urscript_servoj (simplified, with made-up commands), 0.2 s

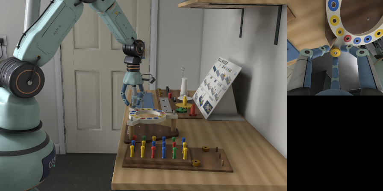R joints -43 25 105 -9 43 -168, 337 325 107, 0 0 -100, -80 -60 0, 35, tips 0 -26 147, 22 12 146, -22 13 147. Torso joints 243. Base. Camera 350 -990 485, 2 97 -25, 100 -2 2
servoj([-0.7438, 0.4300, 1.8407, -0.1597, 0.7558, -2.9355])
rq_move(192)
set_thumb([0.000, -0.026, 0.147])
set_index([0.022, 0.012, 0.146])
set_middle([-0.022, 0.013, 0.147])
set_torso([0.243])
set_base([0.000, 0.000, 0.0000])

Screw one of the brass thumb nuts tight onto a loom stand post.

servoj([-0.7433, 0.4262, 1.8472, -0.1588, 0.7466, -2.9373])
